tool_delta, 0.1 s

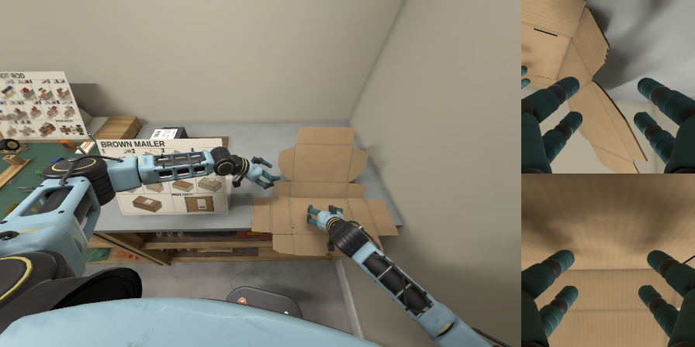R 230 613 294, 2 73 69, -100 0 3, 63, tips 20 -37 131, 19 42 131, -19 38 131, -19 -38 131. L 37 534 413, 69 67 28, -41 4 91, 50, tips 18 33 131, 19 -33 131, -19 -33 131, -19 33 131. Base. Camera 1432, 0 79 62, 100 0 0

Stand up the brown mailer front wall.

R495487507500522501498t499499500i500497500m500501500r500499500 L510482487496506522500i500500500m500500500r500499500 B500500500
